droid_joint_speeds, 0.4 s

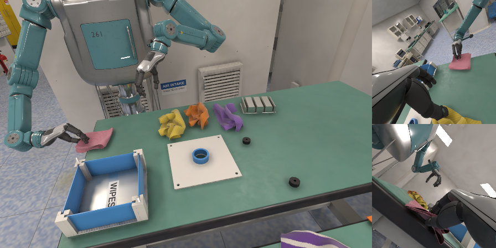R joints 30 29 -42 47 139 -80 -122, 408 -148 18, 4 77 -64, 4 64 77, 0, tips 15 36 126, 23 51 126, 4 50 127. L joints 23 48 -36 138 42 -71 17, 365 136 172, 6 -7 -100, -72 69 -9, 63, tips 15 -8 124, 21 -85 125, 4 -86 125. Torso joints 366. Base. Camera 1102 175 503, -81 10 -57, 18 98 -8

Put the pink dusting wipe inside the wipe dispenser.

[-0.10, 0.16, 0.02, 0.44, -0.04, 0.25, 0.21, 1.00, 0.000, 0.000, 0.000, 0.000, 0.000, 0.000, 0.000, 0.000, 0.000, 0.00, 0.00, 0.00, 0.00, 0.00, 0.00, 0.00, 0.35, 0.000, 0.000, 0.000, 0.000, 0.000, 0.000, 0.000, 0.000, 0.000, 0.000, 0.000, 0.000, 0.000]
